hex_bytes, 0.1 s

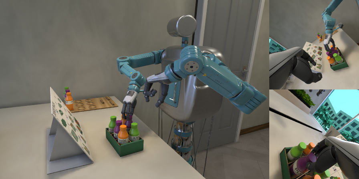R -23 406 913, -8 98 -17, -44 -18 -88, 24, tips 15 24 124, 22 65 126, 4 61 125. L 73 237 682, -15 98 13, 76 20 -62, 17, tips 15 -24 124, 15 -70 125, 6 -43 74. Base. Camera 1408, 1 27 96, 100 -2 0

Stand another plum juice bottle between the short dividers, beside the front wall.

8077F1832800800800E66800800800800800800800800800800800800800800800D1C800800800800800800800800800800800800
